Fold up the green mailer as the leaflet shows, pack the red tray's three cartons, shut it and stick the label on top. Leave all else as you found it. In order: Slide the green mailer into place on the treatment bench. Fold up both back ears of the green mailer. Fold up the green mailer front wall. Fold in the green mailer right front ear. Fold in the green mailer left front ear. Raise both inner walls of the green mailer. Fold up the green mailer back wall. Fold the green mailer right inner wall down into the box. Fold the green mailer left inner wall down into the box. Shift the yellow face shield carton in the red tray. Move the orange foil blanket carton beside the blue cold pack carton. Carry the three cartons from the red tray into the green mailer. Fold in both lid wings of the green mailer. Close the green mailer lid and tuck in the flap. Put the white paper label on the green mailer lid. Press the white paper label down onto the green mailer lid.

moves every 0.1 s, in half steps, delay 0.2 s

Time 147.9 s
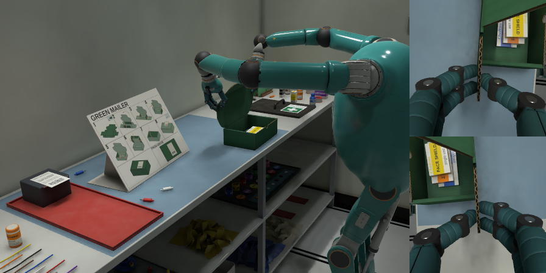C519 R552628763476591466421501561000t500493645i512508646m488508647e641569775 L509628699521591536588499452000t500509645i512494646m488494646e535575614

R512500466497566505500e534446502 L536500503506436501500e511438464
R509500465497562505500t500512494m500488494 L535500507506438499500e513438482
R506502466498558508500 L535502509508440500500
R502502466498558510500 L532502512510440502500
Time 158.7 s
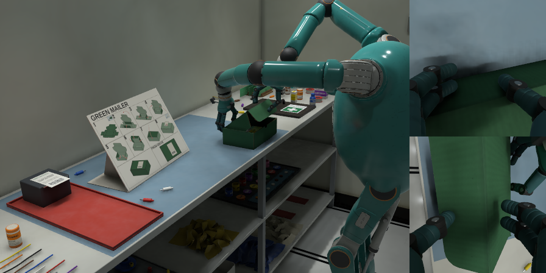C519 R559635722454589506425458551055t500463646i512536646m488536647e632534754 L520659726508597523568478570050t500534646i512467647m488467647e546582648

R498504501
Rt500500499
hold
hold
Rt500501500
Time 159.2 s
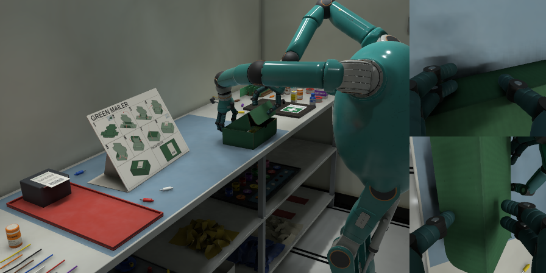C519 R558636722452587507426455550056t500463646i512536646m488536647e631536753 L520659726508597523568478570050t500534646i512467647m488467647e546582647

R492506508500500500500
R477516519
R474524522499500498500
R485530513
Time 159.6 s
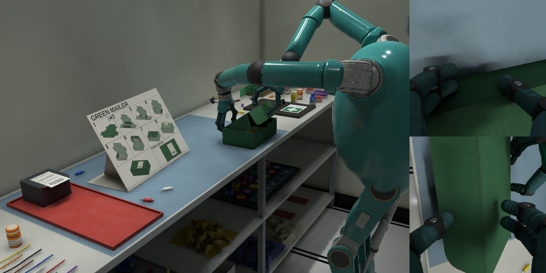C519 R558636723452587507426455550057t500462645i512536646m488536647e631536754 L520659726508597523568478570050t500534646i512467647m488467647e546582647

R494530507496500493500t500503500 L502500500
R497530505491500485500t500503501
R495526505488500483500
R498524501489500485500
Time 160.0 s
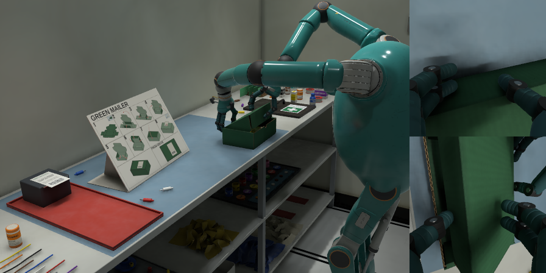C519 R555642725455589505424459551057t500462645i512536646m488536647e628541754 L519659726508597523568478570050t500534646i512467647m488467647e546582648

R502518499493500488500t500504500e493516502
R503512497496500493500t500505499i500498500m500495500e494508499
Rt500508499i500495500m500492500e498506501
R500510500497500497500
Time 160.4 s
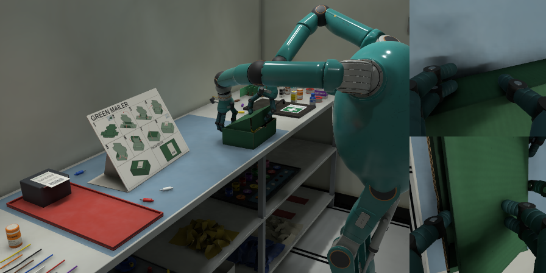C519 R555646725465594499421471553061t500460646i512536646m488541646e626544755 L519659726508597523568478570049t500534646i512467647m488467647e546582648

hold
Lt500502500
hold
hold
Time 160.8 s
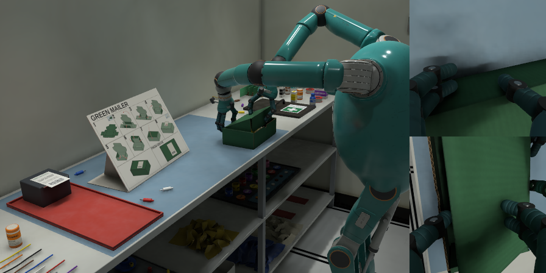C519 R555646725465594498420471553060t500461646i512535646m488540646e626544755 L520659726508597523568478570049t500534646i512467647m488467647e546582648

R504512499492498490500t500506499i500497500m500493500
R509514496488496481500t500503499i500499500m500495500
R514516493483496475500t500500499i500503500m500497500
R516516492480498472500t500500499i500503500m500497501
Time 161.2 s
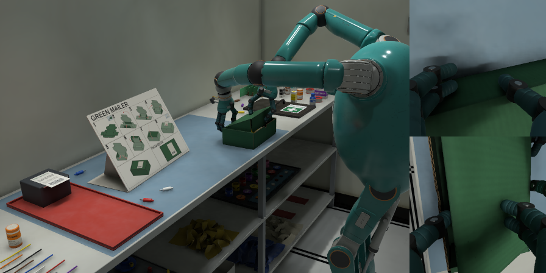C519 R555646725467594497420474553059t500461646i512535647m488540646e626545756 L519659726508597523568478570050t500534646i512467647m488467647e546582648

R514516493480500471500i500503500
R508514494482500473500t500503500i500497500m500496501
R505514495481500475500t500507499i500493499m500492500
R502512499485500478500t500512499i500491499m500489500 Lt500499500
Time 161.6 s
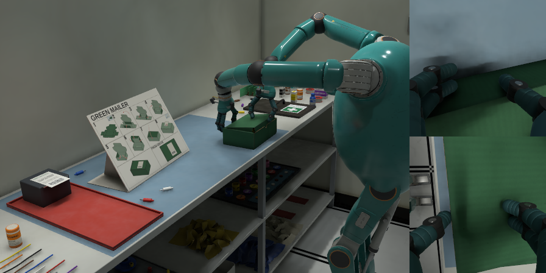C519 R558649724484598486416494554064t500460645i512538647m488546646e626553760 L520659726508597523568477570051t500535646i512467647m488467647e546582647

R502510499489498485500t500498500i500504500m500494500
Rt500494501m500494500
Rm500494501
Rm500493501
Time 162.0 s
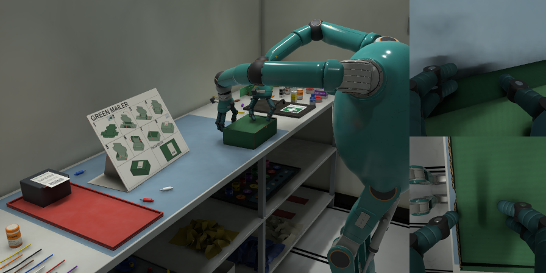C519 R558649723497597477416510554052t500468645i512532646m488542646e624560760 L520659726508597523568478570050t500535646i512467647m488467647e546582647

Ri500501500m500492501
Rm500491501
R507508496t500504500i500496500m500493501 L498492501t500496500i500505500m500505500
R507480496t500505500i500495500m500494501e502486499 L491456504t500495500
R509450498t500505500i500495500 L485420504t500495500i500506500m500505500
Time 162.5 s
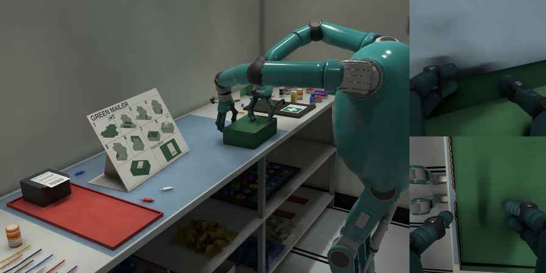C519 R558649724497597477416510554062t500461646i512538646m488542646e624561760 L520659726508597523568478570050t500534646i512467647m488467647e546582648

R503436503t500505500i500495500m500495500 L484408498t500495500i500505500m500505500
R507450506499502498500t500505500i500495500m500495500 L486420490t500493499i500506499m500506499
R507468512500508498500t500505500i500495500m500495500 L485438484500502500500t500497500i500502500m500502500
R510474519500516500500t500505500i500495500m500495500 L485450478499506504500
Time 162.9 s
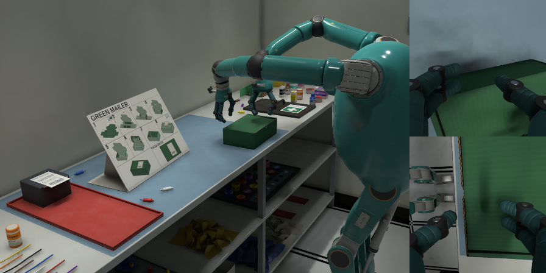C519 R559641723499597476416512553051t500466646i512533646m488536647e626555760 L517645727508597524568478570039t500529646i512473647m488473647e546575647

R518480527500526500500t500505500i500495500m500495500 L488458466498516510500i500499500
R522482536502536500500t500505500i500495500m500494500 L489462454496526516500
R526484544504548499500t500505500i500495500m500494500e542462514 L488464439494538523500
R531486551504560499500t500505500i500495500m500494500e547454511 L489468425493548529500
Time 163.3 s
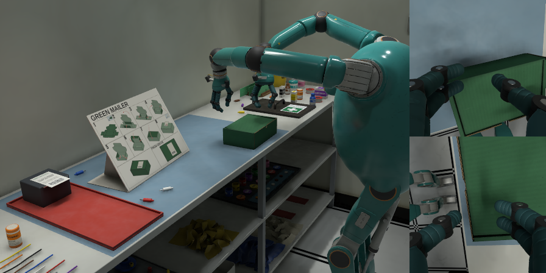C519 R562634728496597477423512563039t500472646i512527646m488530647e631551763 L514633721506597522573481566033t500526646i512476647m488475647e544567642

R535488558506572499500t500505500i500495500m500494500e551452508 L491470411491558535500
R540490565506580499500t500505500i500495500m500494500e552452505 L491474401488568542500
R544490573506592499500t500505500i500495500m500494500e550448496 L492478389486578548500
R547496575506600499500t500505500i500495500m500494500e544458496 L494488379486584550500
